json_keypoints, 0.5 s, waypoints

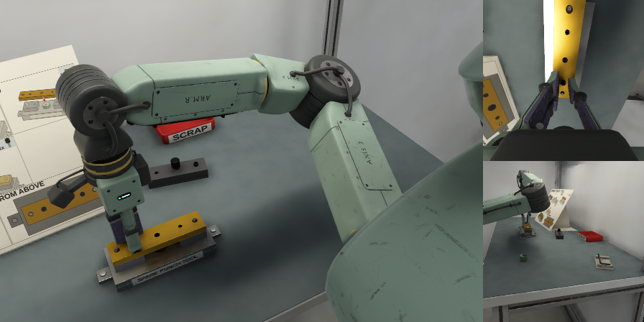R 582 195 71, 0 0 -100, -100 8 0, 16. Base. Camera 113 305 587, 63 -44 -64, -58 -81 -2
{"arm": {"points": [582.0, 195.2, 191.1, 600.0, 193.3, 71.1, 564.2, 196.1, 71.1]}, "base": [0.0, 0.0, 0.000]}

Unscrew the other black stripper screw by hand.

{"arm": {"points": [582.3, 195.5, 193.9, 592.6, 179.7, 74.0, 573.1, 210.0, 73.7]}}
